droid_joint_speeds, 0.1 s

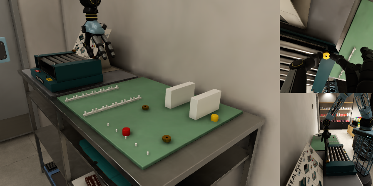R joints -6 34 -13 113 13 34 81, 657 -54 165, 0 0 -100, -12 -99 0, 19, tips 0 -22 175, 30 110 168, 0 20 178, -30 111 168. Torso joints 672. Base. Camera -227 -853 384, 81 47 -36, 50 -86 0

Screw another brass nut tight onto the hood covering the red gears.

[-0.08, 0.01, -0.09, -0.01, 0.11, 0.02, 0.32, 0.99, 0.000, 0.000, 0.000, 0.000, -0.026, 0.016, 0.000, 0.000, 0.000, 0.000, -0.018, 0.012, 0.000, 0.000, 0.000, 0.00]
